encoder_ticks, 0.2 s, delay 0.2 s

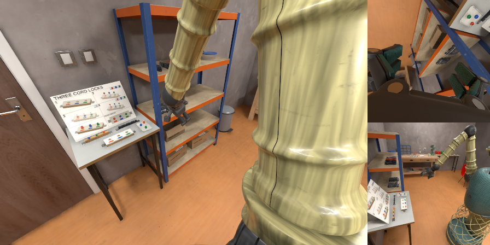R joints 165 4 -11 132 -103 -19 -9, 641 -411 222, 51 -41 -76, 86 20 47, 112. Torso joints 540. Camera 120 -54 606, 65 -50 -57, -61 -79 0
3929,2094,1926,3548,871,1829,1945,112,540

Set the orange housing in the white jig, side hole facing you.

3884,2283,2011,3477,759,1866,2045,112,539
